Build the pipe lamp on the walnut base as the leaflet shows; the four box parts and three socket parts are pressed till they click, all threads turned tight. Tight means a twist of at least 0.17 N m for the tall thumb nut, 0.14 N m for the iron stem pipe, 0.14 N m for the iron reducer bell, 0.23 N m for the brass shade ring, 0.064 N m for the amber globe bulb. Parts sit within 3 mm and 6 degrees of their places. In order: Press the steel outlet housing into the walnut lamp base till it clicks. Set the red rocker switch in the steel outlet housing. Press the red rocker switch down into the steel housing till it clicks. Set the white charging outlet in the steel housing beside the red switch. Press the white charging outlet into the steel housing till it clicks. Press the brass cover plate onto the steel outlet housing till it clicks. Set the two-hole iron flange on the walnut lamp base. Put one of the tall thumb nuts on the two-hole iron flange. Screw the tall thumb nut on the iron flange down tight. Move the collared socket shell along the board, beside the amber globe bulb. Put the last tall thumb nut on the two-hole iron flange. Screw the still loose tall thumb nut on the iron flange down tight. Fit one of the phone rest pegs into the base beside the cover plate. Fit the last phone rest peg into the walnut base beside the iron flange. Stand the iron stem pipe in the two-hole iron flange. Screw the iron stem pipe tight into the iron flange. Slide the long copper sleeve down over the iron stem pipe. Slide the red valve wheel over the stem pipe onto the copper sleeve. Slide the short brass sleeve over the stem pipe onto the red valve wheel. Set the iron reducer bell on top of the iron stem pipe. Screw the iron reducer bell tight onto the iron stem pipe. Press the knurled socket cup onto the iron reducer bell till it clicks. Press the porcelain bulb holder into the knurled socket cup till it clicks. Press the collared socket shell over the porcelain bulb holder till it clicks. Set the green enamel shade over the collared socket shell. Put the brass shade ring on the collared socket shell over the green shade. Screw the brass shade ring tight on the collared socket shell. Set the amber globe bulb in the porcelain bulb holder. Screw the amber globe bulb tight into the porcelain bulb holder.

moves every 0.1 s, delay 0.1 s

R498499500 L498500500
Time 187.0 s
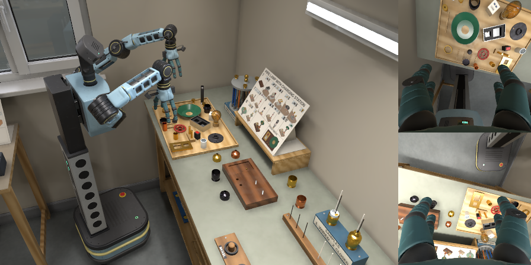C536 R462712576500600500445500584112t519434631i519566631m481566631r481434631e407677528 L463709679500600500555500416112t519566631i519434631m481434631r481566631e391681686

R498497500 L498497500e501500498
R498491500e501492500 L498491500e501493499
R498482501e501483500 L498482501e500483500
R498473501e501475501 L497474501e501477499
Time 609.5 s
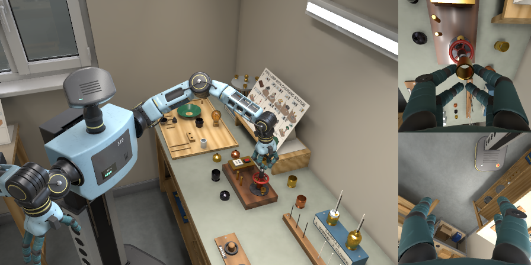C536 R407687382500600500550500587112t519434631i519566631m481566631r481434631e338653408 L572740519517599499593485533023t519520631i519481631m481492628r481509628e501663561

L497503500t500488496i500519493m500507497r500493497
L499503500t500487495i500521491m500508496r500492496
Lt500486495i500523490m500509495r500491495
L499501501
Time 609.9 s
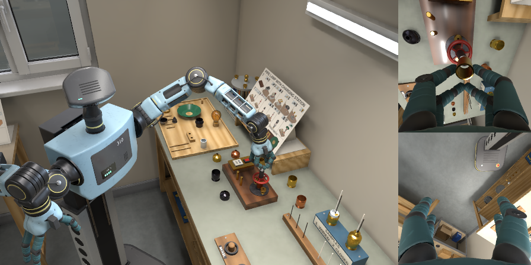C536 R407687382500600500550500587112t519434631i519566631m481566631r481434631e338653408 L571741519523597498592479533022t519519631i519481631m481494627r481506627e500663562

hold
Lm500508496
hold
hold
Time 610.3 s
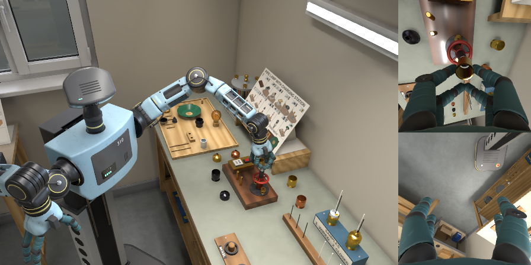C536 R407687382500600500550500587112t519434631i519566631m481566631r481434631e338653408 L571741519522597498592479533022t519519631i519481631m481494626r481506627e500663562

hold
L499501500
L498503500
L500504500
L502503500
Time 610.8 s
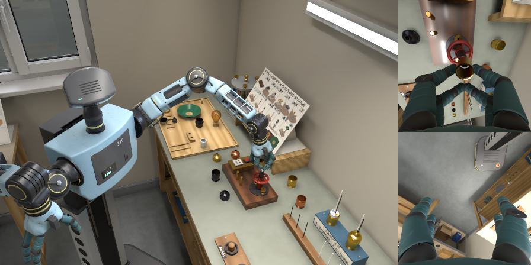C536 R407687382500600500550500587112t519434631i519566631m481566631r481434631e338653408 L571742519522597498592479533022t519519631i519481631m481494626r481506627e500663562

L504501500500500501500
L504501500500500504500
L503501500501500508500
L503502500502500512500
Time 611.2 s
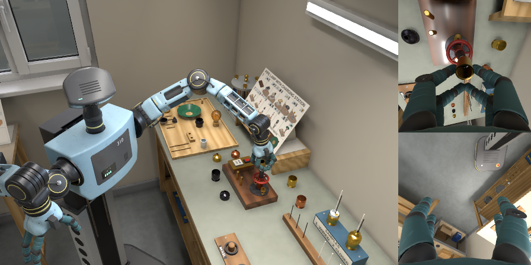C536 R407687382500600500550500587112t519434631i519566631m481566631r481434631e338653408 L572743519520598498593482533022t519519631i519481631m481494626r481506627e501664561

L502502500502500514500
L502502500502500513500
L501502500501500509500
L499502500
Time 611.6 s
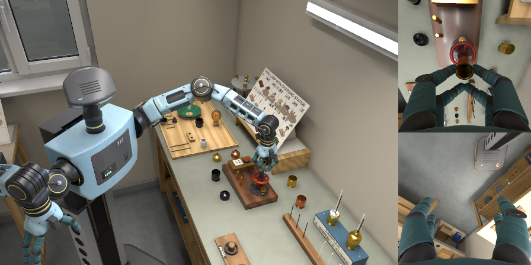C536 R407687382500600500550500587112t519434631i519566631m481566631r481434631e338653408 L573744518505600501594495533022t519519631i519481631m481494626r481506627e505669554

hold
L498500501
hold
hold
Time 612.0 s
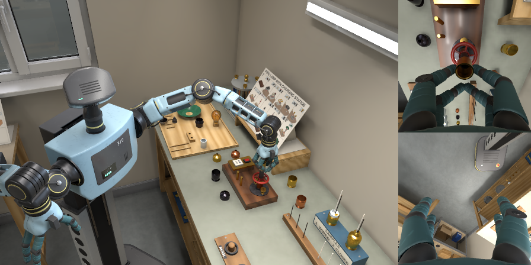C536 R407687382500600500550500587112t519434631i519566631m481566631r481434631e338653408 L573745518502600501595498532022t519519631i519481631m481494626r481506627e506670552

L499512501
L499524501
L499534501
L499535501
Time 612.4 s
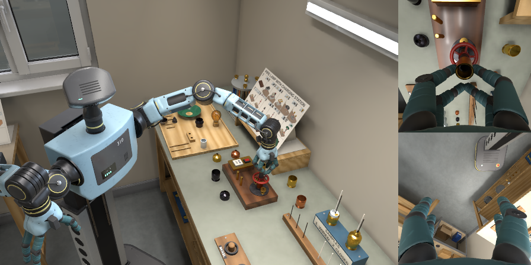C536 R407687382500600500550500587112t519434631i519566631m481566631r481434631e338653408 L573749518502600501595497532022t519519631i519481631m481494626r481506627e506672552

L499525500
L498513500
hold
Lt500491497i500517494m500502499r500498499
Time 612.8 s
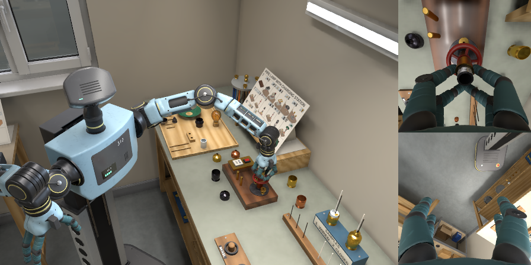C536 R407687382500600500550500587112t519434631i519566631m481566631r481434631e338653408 L573757518502600501595497532021t519519631i519481631m481494626r481506627e508676551

Lt500495499i500511497m500496502r500504502
hold
Lt500497499i500505498m500499500r500501500
Lt500499500i500500499m500502499r500498499
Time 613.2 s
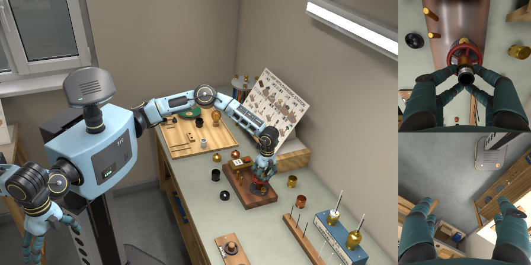C536 R407687382500600500550500587112t519434631i519566631m481566631r481434631e338653408 L573757518502600501595497532024t519520631i519480631m481492627r481508628e508676551

Lt500501500i500498500m500500499r500500499
Lt500503500i500496500m500498500r500502500
L499499501t500510499i500490500m500485502r500514502
Lt500511499i500489500m500483503r500517503
Lt500506500i500494500m500483503r500516503
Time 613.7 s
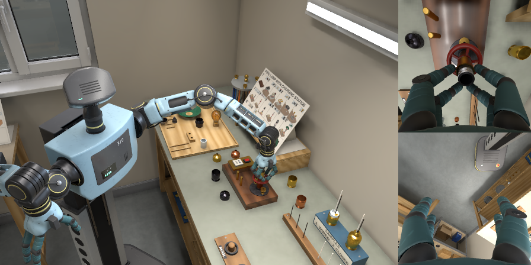C536 R407687382500600500550500587112t519434631i519566631m481566631r481434631e338653408 L573757518502600501595497532036t519526631i519474631m481486628r481514628e508676551

Lm500489502r500511502
Lm500493501r500507501
hold
hold
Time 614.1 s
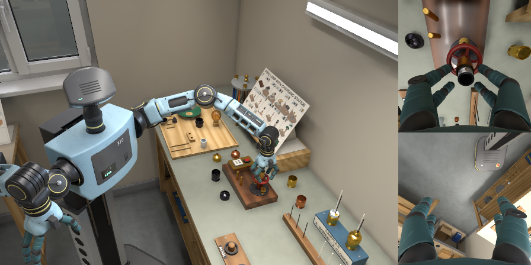C536 R407687382500600500550500587112t519434631i519566631m481566631r481434631e338653408 L573757518502600501595497532044t519530631i519470631m481472631r481528631e508676551

hold
L499495501
L499488501
L499477501500500501500
L499465500
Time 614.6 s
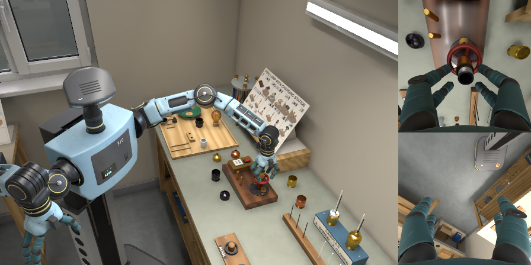C536 R407687382500600500550500587112t519434631i519566631m481566631r481434631e338653408 L573755519502600501595497532044t519530631i519470631m481471631r481529631e507674551

L493460498e494486507
L482460494e490480513
L472468492499500501500e488478517
L465478490
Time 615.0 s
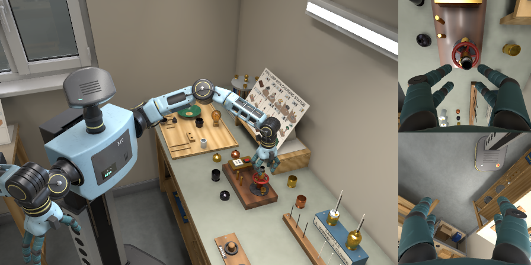C536 R407687382500600500550500587112t519434631i519566631m481566631r481434631e338653408 L571745518502600501595498532044t519530631i519470631m481471631r481529631e505670553

L465488490
L468495490
L476498492
hold
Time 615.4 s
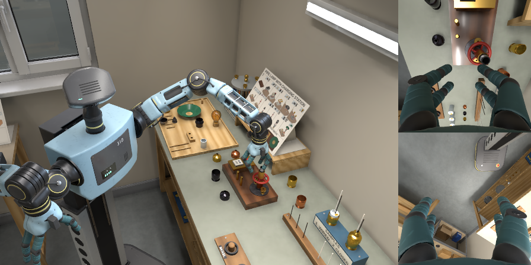C536 R407687382500600500550500587112t519434631i519566631m481566631r481434631e338653408 L561739514502600500595499532044t519530631i519470631m481471631r481529631e501663559

hold
hold
hold
B500500501
B504499509
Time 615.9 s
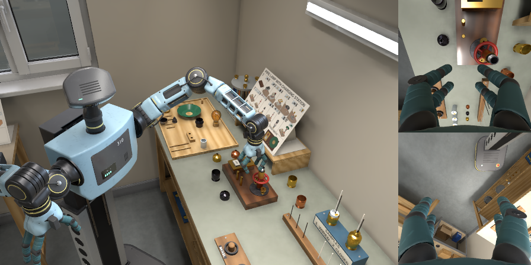C536 R407687382500600500550500587112t519434631i519566631m481566631r481434631e338653408 L557739513501600500595499532044t519530631i519470631m481471631r481529631e500662560

B511497525
B519496543
L502501499500500501500 B525495557
B529495565
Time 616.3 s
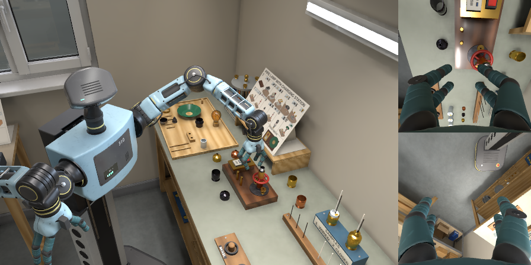C536 R416687381500600500544500590112t519434631i519566631m481566631r481434631e347653402 L558738521501600500592499539044t519530631i519470631m481471631r481529631e499662563

B530495568
B528495564
B523495554
B517496539
